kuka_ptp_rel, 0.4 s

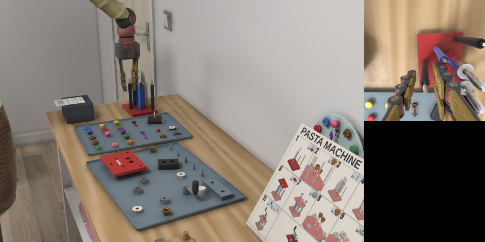R joints -13 45 24 59 0 52 114, 754 172 118, 0 0 -100, 98 -18 0, 29. Torso joints 311. Base. Camera -209 -1566 745, 54 76 -37, 81 -58 -1

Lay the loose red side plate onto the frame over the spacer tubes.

PTP_REL {A1 -0.02, A2 -1.51, A3 -0.37, A4 0.61, A5 0.00, A6 1.27, A7 0.02}
